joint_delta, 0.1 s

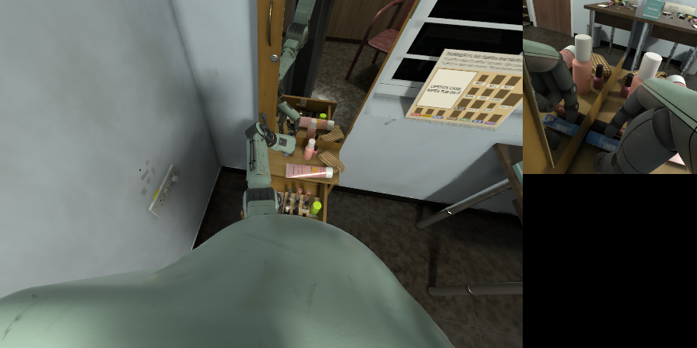R joints -17 33 52 -43 -76 120, 765 61 170, 43 3 -90, 7 -100 0, 13, tips 20 33 149, 21 79 150, 8 52 90, -13 49 80. Torso joints 591. Base. Camera 96 17 1005, 50 13 -86, 25 -97 0

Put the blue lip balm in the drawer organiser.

R495506480497508514499i500500500m500500500r500500500 B500500500
